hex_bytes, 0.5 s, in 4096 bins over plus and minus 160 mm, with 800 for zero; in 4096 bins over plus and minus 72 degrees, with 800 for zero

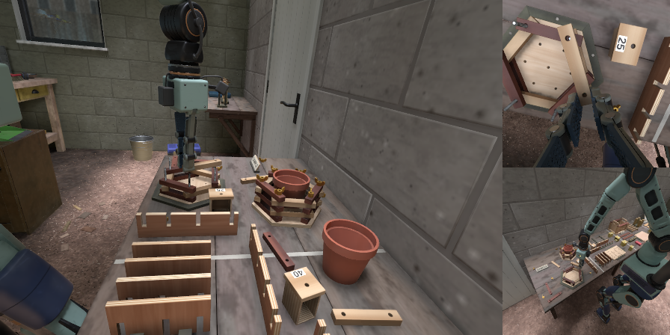R -134 217 536, 0 100 0, 62 0 -78, 16. Base. Camera 334, 3 38 92, 100 -8 0

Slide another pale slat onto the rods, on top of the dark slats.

7FE80388C7FF807807F06800800800
